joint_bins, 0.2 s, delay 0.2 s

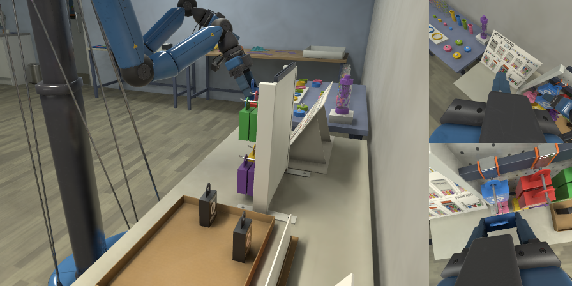R joints -29 8 107 -26 -98 52, 518 -80 1048, 43 -25 -87, -51 -86 0, 61. L joints -3 -9 141 0 -75 5, 511 194 1196, 84 -4 -54, 0 -100 8, 0. Torso joints 833. Base. Camera 258 -1136 1301, 12 92 -38, 99 -13 0

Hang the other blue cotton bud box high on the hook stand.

128 128 128 128 128 128 146 127 128 128 128 128 128 1 128 128 128 128
